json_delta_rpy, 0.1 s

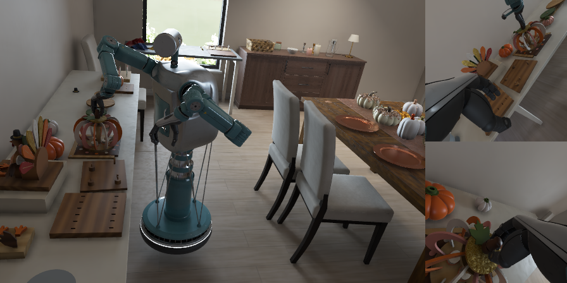R 449 -113 196, 0 0 -100, 37 -93 0, 13, tips 10 33 123, 24 65 125, 6 57 122. L 318 456 282, 0 0 -100, -82 57 0, 52, tips 15 -13 124, 24 -80 126, 7 -80 126. Base. Camera 829 1598 907, -49 -76 -43, -86 50 11

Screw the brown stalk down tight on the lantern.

{"right": {"grip": 0.16, "index": {"index_x": 0.0, "index_y": 1.4, "index_z": 0.1}, "middle": {"middle_x": 0.0, "middle_y": 1.7, "middle_z": 0.0}}, "left": {"grip": 0.55}}
